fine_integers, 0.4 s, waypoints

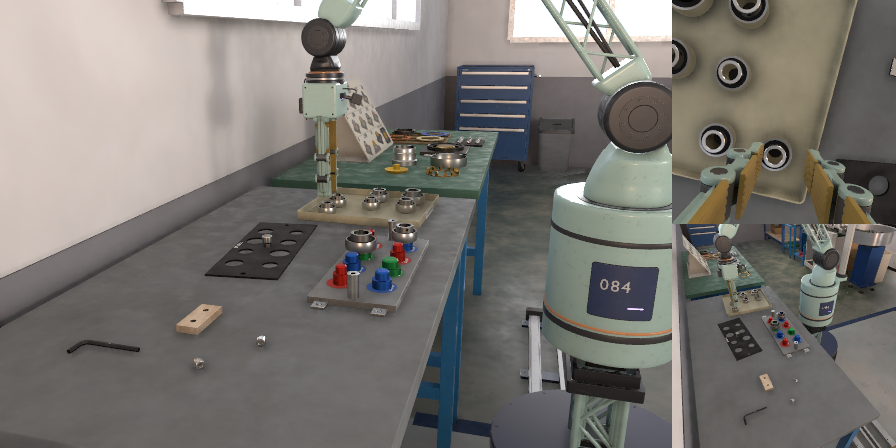R 53 -665 884, 2 1 -100, 100 9 2, 49. Base. Camera 1432 -188 1218, -91 -30 -29, -31 95 -1
5269,-66523,88417,21173,23156,356,4905,0,0,0

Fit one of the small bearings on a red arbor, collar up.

4237,-67175,87617,21208,23181,17,4904,8,-4,1
